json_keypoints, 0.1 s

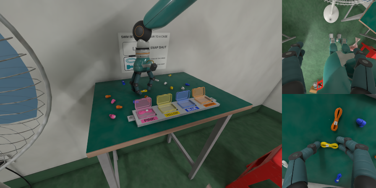R 462 -373 17, -8 3 -100, 16 99 2, 44, tips 0 -31 145, 12 27 146, -12 33 146. L 258 170 317, 0 0 -100, 0 -100 0, 126, tips 0 75 145, 12 -74 147, -12 -74 147. Base. Head -45 31. Camera 171 -64 247, 61 -61 -51, -71 -71 0
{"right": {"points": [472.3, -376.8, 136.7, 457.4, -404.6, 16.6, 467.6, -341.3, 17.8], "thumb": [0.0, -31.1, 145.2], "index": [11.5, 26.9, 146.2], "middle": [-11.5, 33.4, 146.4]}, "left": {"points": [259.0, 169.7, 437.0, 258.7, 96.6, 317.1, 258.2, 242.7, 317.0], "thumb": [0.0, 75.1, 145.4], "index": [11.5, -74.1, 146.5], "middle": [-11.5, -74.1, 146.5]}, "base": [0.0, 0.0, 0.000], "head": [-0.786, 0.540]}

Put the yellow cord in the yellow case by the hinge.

{"right": {"points": [471.9, -377.4, 135.0, 457.9, -396.8, 15.1, 465.4, -350.2, 16.0], "thumb": [0.0, -26.5, 144.1], "index": [11.5, 23.6, 145.4], "middle": [-11.5, 28.4, 145.7]}, "left": {"points": [259.3, 169.5, 437.1, 259.0, 96.4, 317.1, 258.4, 242.5, 317.1]}, "base": [-0.1, 0.0, 0.000]}
